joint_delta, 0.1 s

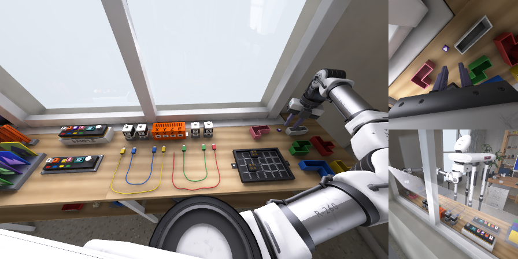R joints 71 104 -95 68 -74 90 12, 745 -375 86, 0 1 -100, -28 -96 -1, 26. Torso joints 585. Base. Camera 248 12 525, 66 10 -74, 16 -99 0

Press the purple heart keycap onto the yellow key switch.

R496510485497514488727500
